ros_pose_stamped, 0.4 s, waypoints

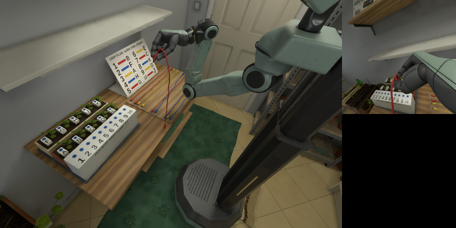R 507 94 1272, 13 83 -55, 98 -4 18, 1, tips 20 41 148, 22 68 150, 8 54 77, -14 51 68. Base. Camera 159 675 1613, 27 -64 -72, -88 -47 9
pose: {position: {x: 0.5072, y: 0.0941, z: 1.2723}, orientation: {x: -0.603, y: -0.640, z: -0.392, w: 0.270}}
gripper: {position: 0.0012}
thumb: {thumb_x: 0.0197, thumb_y: 0.0408, thumb_z: 0.1484}
index: {index_x: 0.0216, index_y: 0.0683, index_z: 0.1502}
middle: {middle_x: 0.0082, middle_y: 0.0539, middle_z: 0.0766}
ring: {ring_x: -0.0135, ring_y: 0.0511, ring_z: 0.0679}
base: {forward: 0.0000, left: 0.0000, turn_left: 0.000}

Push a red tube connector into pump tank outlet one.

pose: {position: {x: 0.4684, y: 0.1889, z: 1.2721}, orientation: {x: -0.541, y: -0.670, z: -0.353, w: 0.367}}
gripper: {position: 0.0000}
thumb: {thumb_x: 0.0222, thumb_y: 0.0553, thumb_z: 0.1440}
index: {index_x: 0.0236, index_y: 0.0548, index_z: 0.1458}
middle: {middle_x: 0.0081, middle_y: 0.0539, middle_z: 0.0769}
ring: {ring_x: -0.0135, ring_y: 0.0521, ring_z: 0.0673}
base: {forward: 0.0002, left: 0.0000, turn_left: 0.000}
